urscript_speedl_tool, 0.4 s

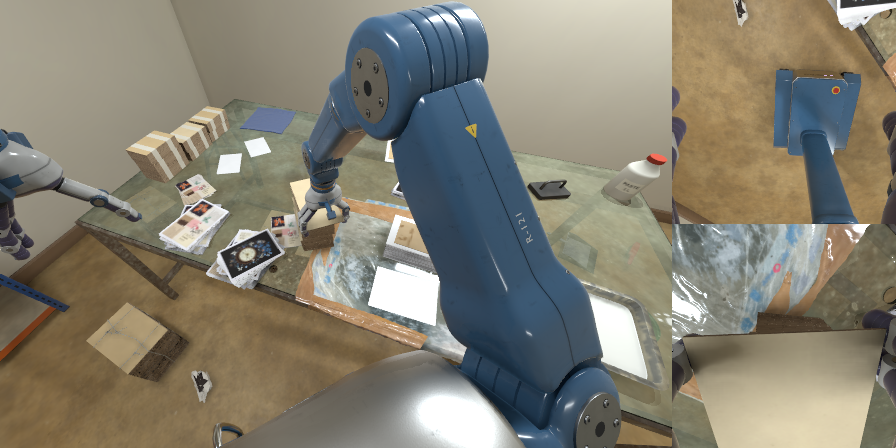R -28 559 453, 0 100 0, -94 0 -34, 99, tips 0 -59 145, 12 58 146, -12 58 146. L -406 321 247, 0 100 0, 90 0 43, 126, tips 0 75 145, 12 -74 147, -12 -74 147. Camera 768, 1 78 63, 100 -1 0

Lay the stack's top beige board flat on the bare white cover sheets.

speedl(in_tool([0.000, 0.000, 0.000, 0.00, 0.00, 0.00]), a=5) # right
rq_move(80) # right
set_thumb([0.000, 0.006, 0.005]) # right
set_index([0.000, -0.002, 0.002]) # right
set_middle([0.000, -0.001, 0.002]) # right
speedl(in_tool([0.000, 0.000, 0.000, 0.00, 0.00, 0.00]), a=5) # left
rq_move(0) # left
set_thumb([0.000, 0.000, 0.000]) # left
set_index([0.000, 0.000, 0.000]) # left
set_middle([0.000, 0.000, 0.000]) # left
